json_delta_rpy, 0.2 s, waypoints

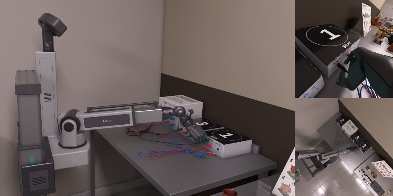R 752 -270 39, 37 19 -91, 36 -93 -5, 9, tips 17 28 104, 18 67 105, 6 36 87, -8 31 78, -18 32 70. Base. Camera -189 -1574 683, 40 89 -24, 92 -40 3

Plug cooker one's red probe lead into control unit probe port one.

{"arm": {"position": {"x": -5.7, "y": -2.3, "z": 8.1}, "rotation": {"roll": 0.0, "pitch": 0.0, "yaw": -1.0}, "grip": 0.17, "thumb": {"thumb_x": 0.0, "thumb_y": -6.0, "thumb_z": 1.0}, "index": {"index_x": -1.0, "index_y": 6.0, "index_z": 1.0}, "middle": {"middle_x": 0.0, "middle_y": 0.1, "middle_z": 0.0}, "ring": {"ring_x": 0.0, "ring_y": 0.0, "ring_z": -0.3}, "little": {"little_x": 0.3, "little_y": 0.2, "little_z": 0.6}}, "base": {"forward": 0.1, "left": 0.1, "turn_left": 0.0}}
